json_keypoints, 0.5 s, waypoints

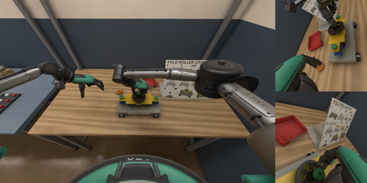R 463 -9 172, 0 -1 -100, 50 -86 1, 35, tips 15 22 124, 24 72 125, 6 72 125, -10 40 66, -21 39 59. L 449 265 195, 0 0 -100, -56 83 0, 96, tips 15 12 123, 24 -105 124, 6 -106 125, -10 -40 66, -22 -39 60. Base. Head 0 47. Camera 90 0 605, 66 0 -75, 0 -100 0
{"right": {"points": [463.7, -7.6, 292.2, 449.4, 14.4, 172.0, 477.2, -33.1, 172.5], "thumb": [15.0, 21.9, 124.5], "index": [23.8, 71.7, 124.9], "middle": [6.4, 72.1, 125.2], "ring": [-9.8, 40.2, 66.0], "little": [-21.0, 39.0, 59.3]}, "left": {"points": [449.4, 265.4, 315.3, 416.5, 313.4, 195.4, 481.6, 217.4, 195.2], "thumb": [15.1, 12.3, 123.0], "index": [23.9, -105.4, 124.3], "middle": [5.9, -106.2, 125.3], "ring": [-9.7, -40.1, 65.7], "little": [-21.7, -38.9, 59.8]}, "base": [0.0, 0.0, 0.000], "head": [0.001, 0.821]}

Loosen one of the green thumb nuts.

{"right": {"points": [463.9, -8.3, 292.3, 453.1, 7.8, 172.2, 473.5, -26.5, 172.4], "thumb": [15.1, 30.7, 124.5], "index": [23.8, 64.9, 124.9], "middle": [6.4, 63.4, 125.2], "ring": [-9.9, 39.4, 64.8], "little": [-20.7, 39.0, 58.8]}, "left": {"points": [449.3, 265.0, 315.3, 416.3, 313.2, 195.5, 481.7, 217.4, 195.1], "thumb": [15.0, 12.0, 123.1], "index": [23.5, -105.6, 124.3], "middle": [5.5, -106.2, 125.3], "ring": [-9.8, -40.4, 65.7], "little": [-21.6, -38.9, 59.7]}, "base": [0.4, 0.3, 0.000], "head": [0.001, 0.819]}
